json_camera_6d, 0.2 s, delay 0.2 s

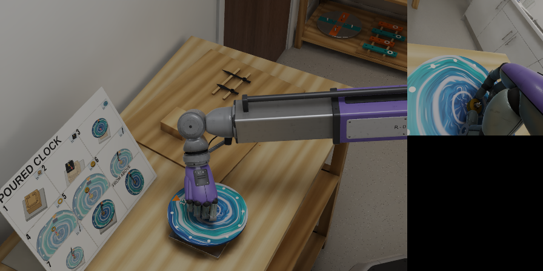R 8 190 1657, -2 71 71, 21 69 -69, 8, tips 18 29 104, 18 67 105, 6 37 87, -9 31 78, -18 32 70. Base. Camera 1369, 1 -71 -70
{"arm": {"position": [0.008, 0.190, 1.657], "rotation": [0.977, -0.133, 0.164, 0.210, 0.694, -0.688], "gripper": 0.008, "thumb": [0.018, 0.029, 0.104], "index": [0.018, 0.067, 0.105], "middle": [0.006, 0.037, 0.087], "ring": [-0.009, 0.031, 0.078], "little": [-0.018, 0.032, 0.070]}, "base": [0.000, 0.000, 0.000]}

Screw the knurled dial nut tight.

{"arm": {"position": [0.007, 0.191, 1.656], "rotation": [0.644, -0.535, 0.547, 0.765, 0.458, -0.452], "gripper": 0.001, "thumb": [0.018, 0.034, 0.104], "index": [0.019, 0.062, 0.105], "middle": [0.006, 0.036, 0.086], "ring": [-0.009, 0.032, 0.078], "little": [-0.018, 0.032, 0.071]}, "base": [0.000, 0.000, 0.000]}
